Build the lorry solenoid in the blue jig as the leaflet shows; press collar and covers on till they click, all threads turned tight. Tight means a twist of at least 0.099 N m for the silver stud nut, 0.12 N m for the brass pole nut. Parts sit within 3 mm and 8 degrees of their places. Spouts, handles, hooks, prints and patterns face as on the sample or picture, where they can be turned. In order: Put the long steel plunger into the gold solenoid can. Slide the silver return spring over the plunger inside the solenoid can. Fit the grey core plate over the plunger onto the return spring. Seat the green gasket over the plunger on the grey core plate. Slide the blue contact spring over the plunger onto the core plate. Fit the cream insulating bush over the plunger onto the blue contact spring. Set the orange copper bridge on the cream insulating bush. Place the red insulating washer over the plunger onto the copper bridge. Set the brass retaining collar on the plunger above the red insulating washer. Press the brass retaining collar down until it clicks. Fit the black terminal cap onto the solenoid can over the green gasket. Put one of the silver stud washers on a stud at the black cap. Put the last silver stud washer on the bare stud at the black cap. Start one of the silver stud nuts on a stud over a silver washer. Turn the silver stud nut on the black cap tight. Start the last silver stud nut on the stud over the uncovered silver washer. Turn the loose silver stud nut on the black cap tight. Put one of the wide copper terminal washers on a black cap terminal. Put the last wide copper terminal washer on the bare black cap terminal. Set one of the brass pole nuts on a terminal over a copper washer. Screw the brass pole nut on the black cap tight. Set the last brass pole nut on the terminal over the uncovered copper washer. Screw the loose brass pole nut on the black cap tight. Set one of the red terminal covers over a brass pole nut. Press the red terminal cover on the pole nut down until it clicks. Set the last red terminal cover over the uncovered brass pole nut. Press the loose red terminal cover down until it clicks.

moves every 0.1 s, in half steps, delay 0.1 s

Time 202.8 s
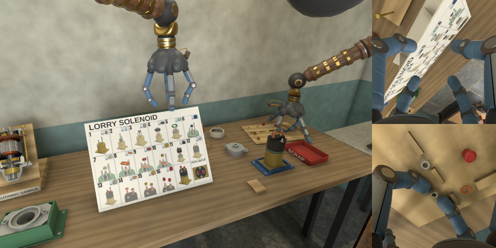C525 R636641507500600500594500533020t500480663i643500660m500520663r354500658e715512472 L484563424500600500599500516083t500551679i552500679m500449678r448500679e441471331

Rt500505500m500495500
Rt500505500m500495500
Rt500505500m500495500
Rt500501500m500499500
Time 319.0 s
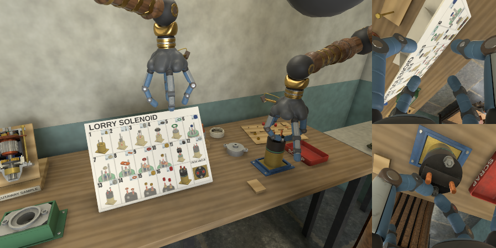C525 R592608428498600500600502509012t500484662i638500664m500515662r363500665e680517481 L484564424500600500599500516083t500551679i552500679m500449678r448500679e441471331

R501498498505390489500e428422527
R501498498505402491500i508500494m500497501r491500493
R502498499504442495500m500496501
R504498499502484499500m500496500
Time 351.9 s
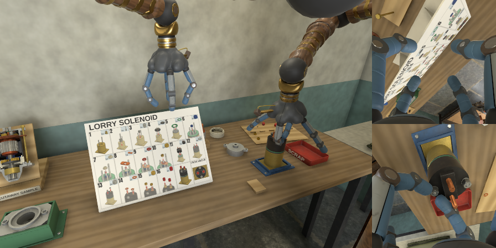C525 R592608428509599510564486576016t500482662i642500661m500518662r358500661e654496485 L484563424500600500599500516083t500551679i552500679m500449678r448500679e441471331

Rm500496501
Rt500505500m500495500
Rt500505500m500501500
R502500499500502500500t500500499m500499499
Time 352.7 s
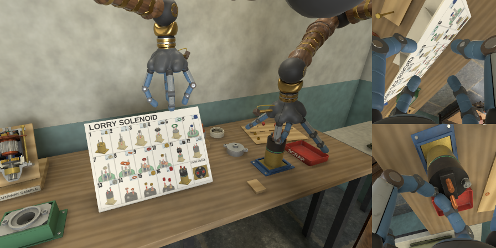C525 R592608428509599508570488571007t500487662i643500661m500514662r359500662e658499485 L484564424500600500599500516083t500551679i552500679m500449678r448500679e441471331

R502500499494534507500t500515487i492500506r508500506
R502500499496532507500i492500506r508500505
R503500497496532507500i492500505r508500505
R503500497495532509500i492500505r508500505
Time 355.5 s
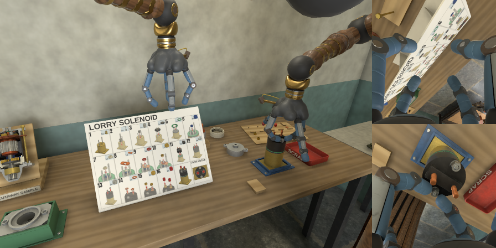C525 R591609428495600500598505517017t500482663i646500658m500518663r358500661e678511483 L484563424500600500599500516083t500551679i552500679m500449678r448500679e441471331

hold
Rt500505500m500495500
Rt500505500m500500499
Rt500503498i499500501m500494496
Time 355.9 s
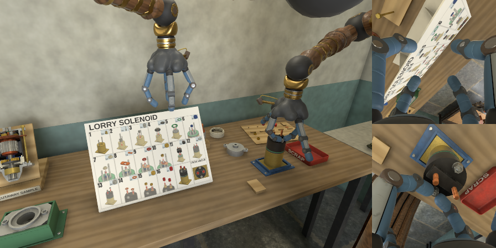C525 R592608427496600500598504522009t500486663i646500658m500515664r356500660e678510483 L484564424500600500599500516083t500551679i552500679m500449678r448500679e441471331

Rt500508493i494500505m500485489r502500501
Rt500513487i493500506m500478482r506500505
Rt500513489i492500506r508500507
Rt500514489i492500506m500478483r506500505
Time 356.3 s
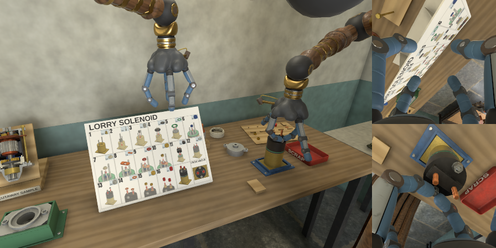C525 R592608427496600500598504522006t500488662i639500663m500514662r363500666e678510483 L484564424500600500599500516083t500551679i552500679m500449678r448500679e441471331

Rt500514488i492500506m500478482r505500504
Ri492500505m500477481r505500503
R502500499500502500500i492500505r504500503
R502500499499510502500i492500505r503500502
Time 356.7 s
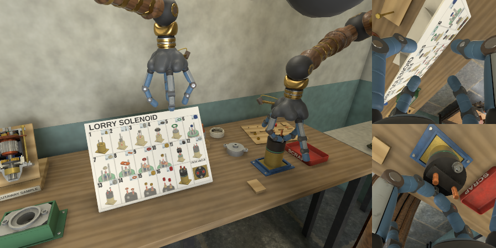C525 R592608427497600500598503521006t500488662i629500670m500514662r370500670e677510483 L484563424500600500599500516083t500551679i552500679m500449678r448500679e441471331

R502500499498520506500i492500505r504500503
R502500499498524508500i491500505r502500501
R502500499500526508500
R502500499500528508500
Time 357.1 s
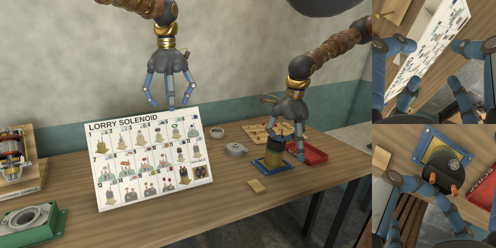C525 R592608427492600500600508505007t500487663i620500675m501514662r373500672e683514481 L484563424500600500599500516083t500551679i552500679m500449678r448500679e441471331

R502500499500528506500t500515487i496500502r502500501
R502502499500526506500i496500501r504500502
R502502499502526507500
R502502499502520507500t500515486r504500502
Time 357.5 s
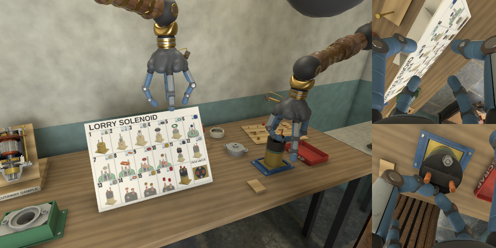C525 R592608427487599502598513485007t500487663i615500677m501514662r376500673e688520479 L484563424500600500599500516083t500551679i552500679m500449678r448500679e441471331

Rt500515487m498479483r504500502
R500502500t500508494m499489493r501500501
Rt500500499m499500500r498500499
Rt500499500m500501500
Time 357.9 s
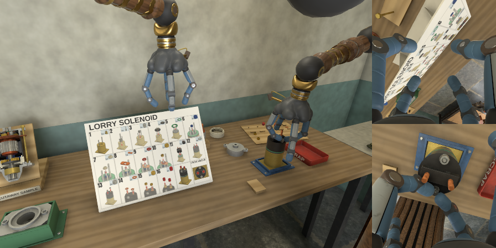C525 R592608427486599503597515481007t500487663i615500677m502514662r377500674e689521478 L484563424500600500599500516083t500551679i552500679m500449678r448500679e441471331

Rt500498500m500502500
Rt500497501m500502500
Rt500496500m500503500
Rt500496500m500504500
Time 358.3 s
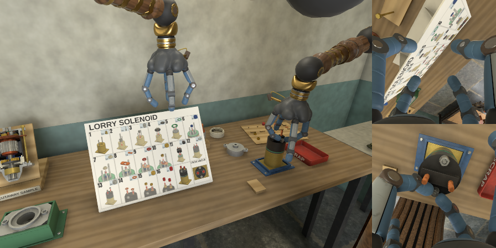C525 R591609428486599503597515481013t500484663i615500677m501516662r376500673e689521478 L484564424500600500599500516083t500551679i552500679m500449678r448500679e441471331

hold
Ri511500495m500501500r492500495
Ri516500491m499500501r486500491
Ri521500488m499499500r486500490
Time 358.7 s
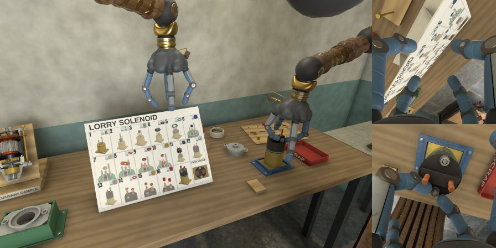C525 R591609428486599503597515481018t500481663i623500673m501519663r369500669e689521478 L484563424500600500599500516083t500551679i552500679m500449678r448500679e441471331

Ri519500487r489500491
Ri515500490
Ri509500493r489500491
Ri505500496
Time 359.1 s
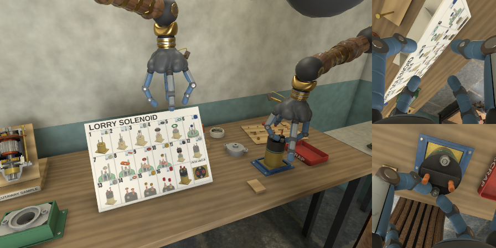C525 R591609428486599503597515481017t500481663i645500659m501518663r362500665e689521478 L484563424500600500599500516083t500551679i552500679m500449678r448500679e441471331

R502498499499486496500
R502498499498466491500t500501499r496500496
R502498501498466491500t500506499m499495500
R502500501499484496500t500505500
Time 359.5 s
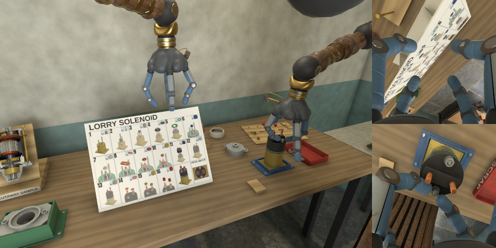C525 R591609427490600500600510499015t500483663i644500660m500518663r357500660e685516481 L484564424500600500599500516083t500551679i552500679m500449678r448500679e441471331

R502500501500496500500t500505500
Rt500505500m500500499
Rt500503497i502500498m500494495r497500497
Rt500509492i499500501m500484488r500500499
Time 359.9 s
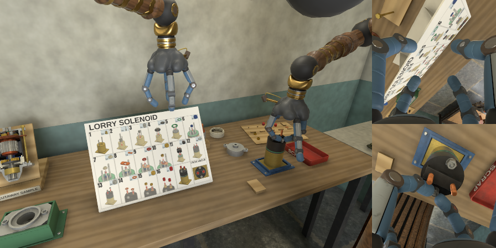C525 R591608428490600500600510500008t500488663i644500660m500515663r359500662e684515481 L484563424500600500599500516083t500551679i552500679m500449678r448500679e441471331

Rt500514486i495500504m500476480r503500503
Rt500515487i492500507m500475479r506500504
Ri491500507r506500504
Ri492500506r506500505
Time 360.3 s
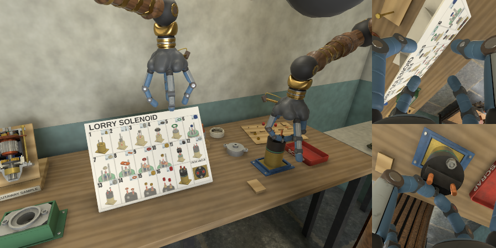C525 R591609428490600500600510500007t500488662i636500666m500514662r366500667e684515481 L484563424500600500599500516083t500551679i552500679m500449678r448500679e441471331

R502500499500504500500i492500505r508500505
R502500499501512502500i494500504r508500505
R502500499501516504500i495500503r507500504
R502500499500518506500i494500503r507500504
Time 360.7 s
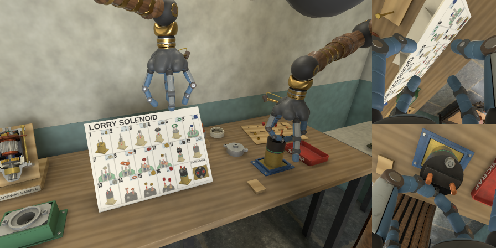C525 R591608428489599501599511493007t500488662i628500671m500514662r374500672e686517480 L484564424500600500599500516083t500551679i552500679m500449678r448500679e441471331

R502500499500518506500
R502500499501518504500i495500502r505500503
R502500499501512502500i495500503
Rt500516486i494500503
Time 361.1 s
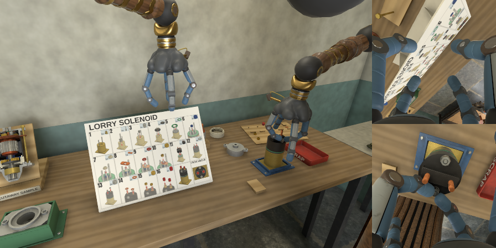C525 R591608427486599503597514482007t500488662i622500674m501514662r380500676e689521478 L484563424500600500599500516083t500551679i552500679m500449678r448500679e441471331

R502500499499502502500
hold
hold
Rt500511490i499500500m499482486
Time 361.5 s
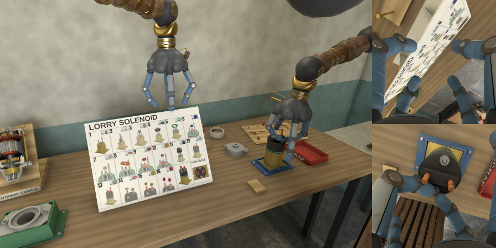C525 R591608427486599502597515481007t500488662i617500677m501514662r381500676e690521478 L484563424500600500599500516083t500551679i552500679m500449678r448500679e441471331

Rt500503497i499500500m500494496
Rt500499500i501500500m500501500
Rt500498500
Rt500498500m500503500
Rt500497500m500503500
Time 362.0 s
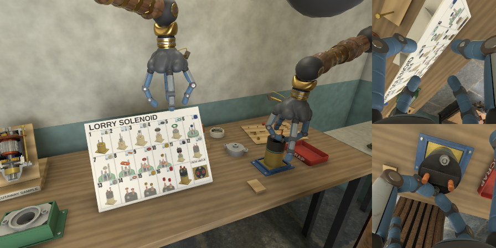C525 R591608428486599503597515481010t500486662i618500677m501515662r381500676e690521478 L484564424500600500599500516083t500551679i552500679m500449678r448500679e441471331

Rt500497500m500504500
Rt500497500i503500498m500502500r497500498
Ri514500492m499501500r486500491
Ri517500490r480500487
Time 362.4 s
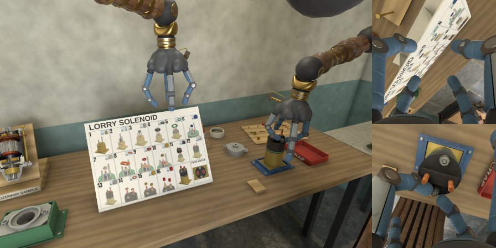C525 R591609428486599503597515481016t500483662i621500675m501518662r377500674e690521478 L484563424500600500599500516083t500551679i552500679m500449678r448500679e441471331

Rt500499501i516500490m499500501r481500487
Ri514500490r486500490
Ri512500491r492500493
R502500499501492498500r495500496
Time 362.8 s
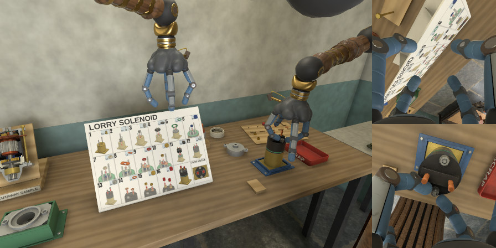C525 R591609427486599503597515481017t500482663i641500662m500519663r357500660e690521478 L484563424500600500599500516083t500551679i552500679m500449678r448500679e441471331

R502500501501456488500i504500496
R500500500502422480500i503500497e419426535
R498498499503408474500i504500496
R499498498507406475500i503500497
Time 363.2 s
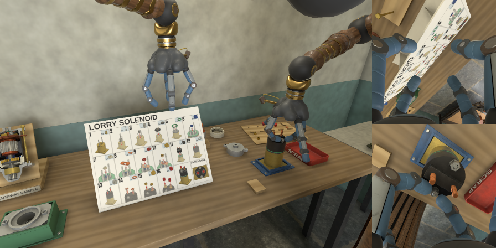C525 R592609427498600500596501529017t500482663i642500661m500519663r354500658e674508484 L484564424500600500599500516083t500551679i552500679m500449678r448500679e441472331

R499496498513406477500i505500496
R503498497514414481500t500504500i504500497m500496500
R502498499507450490500t500505500m500495500
R504498499501484496500t500506500m500495500
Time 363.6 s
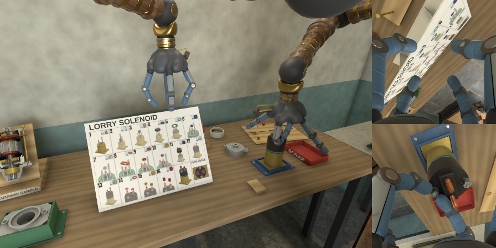C525 R591609427509599511563486576012t500485663i645500658m500517664r354500658e654496485 L484564423500600500599500516083t500551679i552500679m500449678r448500679e441471331

Rt500506499m500499499
R502500499t500501499m500498498
Rt500507493i499500501m500488491r502500502
Rt500513488i496500504m500479483r506500505
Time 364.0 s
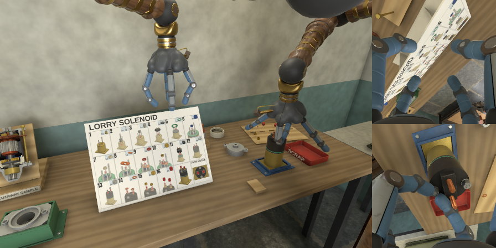C525 R592609428509599511562486577008t500487663i644500659m500515663r355500658e653495485 L484563424500600500599500516083t500551679i552500679m500449678r448500679e441471331

Rt500517485i492500507m500474478r509500508
Ri491500507m500475479r509500507
Ri492500506r508500506
R502500499499504502500i492500506r508500506
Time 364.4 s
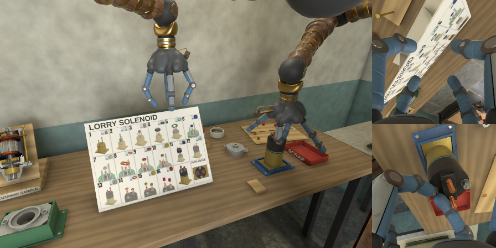C525 R592608428509599511562486577007t500487663i635500666m500514662r365500666e653495485 L484563424500600500599500516083t500551679i552500679m500449678r448500679e441471331

R502500499499508502500i492500505r508500505
R504500499499512502500i493500504r507500505
R504500499498516501500i497500502r504500502
R502500499497518503500i495500503r504500502
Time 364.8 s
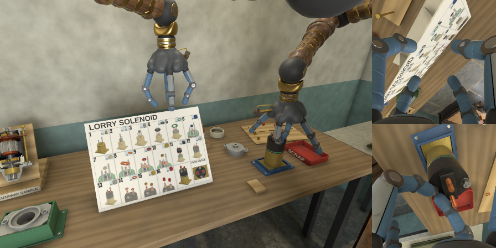C525 R592608428509599509569488572007t500487663i627500672m500514662r372500672e656497485 L484564424500600500599500516083t500551679i552500679m500449678r448500679e441471331

R502500499497516503500i494500503r501500500
R502500501499516504500i497500502r504500502
R502500501499516504500i498500501m498475479r505500502
R502500501497516503500t500518484i497500501r505500503
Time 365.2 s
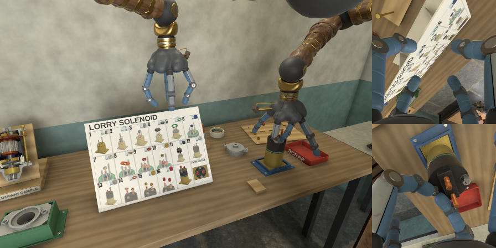C525 R592608427507600506577491563007t500487663i624500674m502514662r377500674e660499485 L484563424500600500599500516083t500551679i552500679m500449678r448500679e441471331

R502500501497516503500i499500500r505500502
R502500501499516504500i498500501r505500502e523518498
R502502501499516504500t500518483i497500501r503500501
R502502501499516504500m497476480r503500501
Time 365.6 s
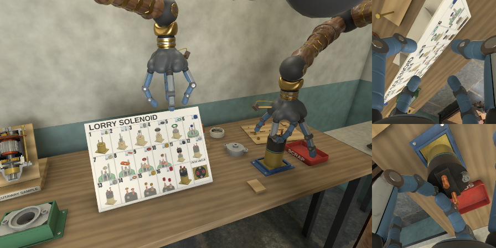C525 R592608427505600503584494554008t500487664i620500675m502514662r383500676e665502485 L484563424500600500599500516083t500551679i552500679m500449678r448500679e441471331

hold
R502502501499504502500i497500501
hold
hold
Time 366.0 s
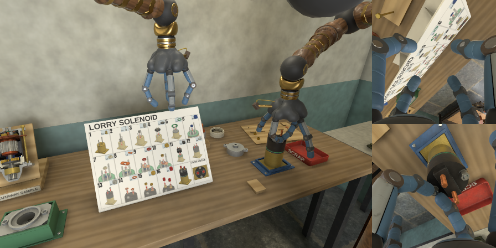C525 R592608427504600502586495551008t500487664i615500677m502514662r385500677e666503485 L484564424500600500599500516083t500551679i552500679m500449678r448500679e441471331

R502500499
hold
hold
hold
Rm495476481
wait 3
Rt501517484m497478483
Rt500508493m498490493
Rt500499500m500499500
Rm500501500
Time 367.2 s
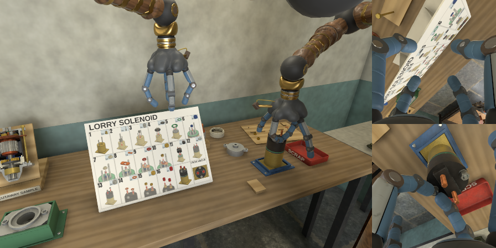C525 R592608427504600502586495551008t500487664i615500677m502514662r385500677e666503485 L484563424500600500599500516083t500551679i552500679m500449678r448500679e441471331

R502500499t500498500m500502500
Rt500498500m500503500
Rt500496499m500505500
Rt500496500
Ri510500495m499502501r490500495
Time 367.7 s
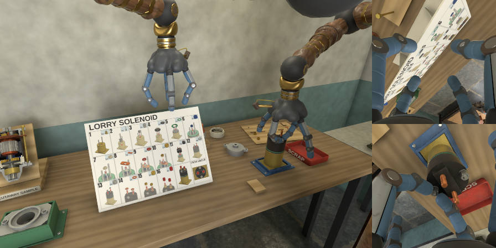C525 R592608427504600502586495550015t500483663i615500677m502517662r385500677e666503485 L484564424500600500599500516083t500551679i552500679m500449678r448500679e441471331

Rt500499500i519500489r480500489
Ri520500488m498500500r480500488
Ri519500487r481500487
R502498499i514500490m499500500r487500491
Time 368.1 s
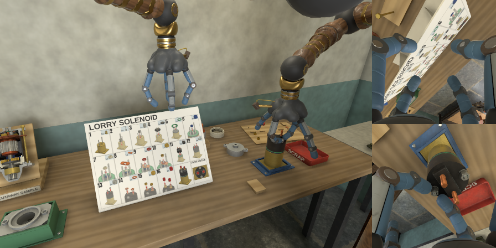C525 R592608427504600502586495550018t500481663i633500667m501519663r366500667e666503485 L484563424500600500599500516083t500551679i552500679m500449678r448500679e441471331

Ri508500494r491500493
Ri505500496r495500496
Rt500499499m500501500
R502498499499500504500
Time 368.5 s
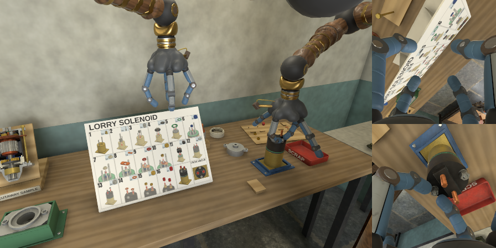C525 R592608427504600502586495550018t500481663i644500659m500519663r355500658e666503485 L484563424500600500599500516083t500551679i552500679m500449678r448500679e441471331

R502494501496500507500i501500499
R504482501496500507500
R504468499
R515454500499496502500
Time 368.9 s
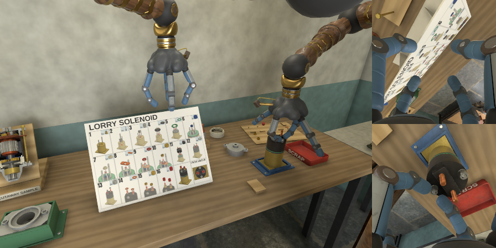C525 R592606428500600500586500550020t500480662i645500658m500520663r354500658e671501485 L484563424500600500599500516083t500551679i552500679m500449678r448500679e441471331

R532448503500492500500t500499500m500501500
R566470509500484500500t500498500m500502500
R601506517498472499500
R608534537498466499500
